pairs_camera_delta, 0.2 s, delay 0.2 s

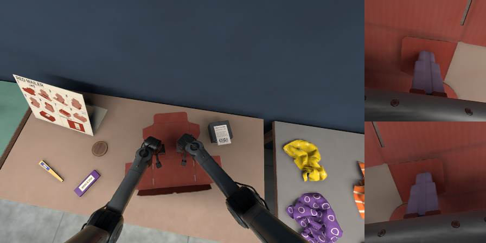R 17 175 977, 0 36 93, -100 7 -2, 0. L -140 188 973, 0 37 93, -100 7 -3, 0. Base. Head 0 69. Camera 996, 0 -36 -93

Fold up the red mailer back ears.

R: position x=+21 y=-12 z=-42 rotation rx=+0.1 ry=+0.9 rz=+3.8 grip=+40 | L: position x=-20 y=-10 z=-44 rotation rx=+0.1 ry=-1.1 rz=-4.0 grip=+40 | base forward=+0 left=+0 turn_left=+0.0
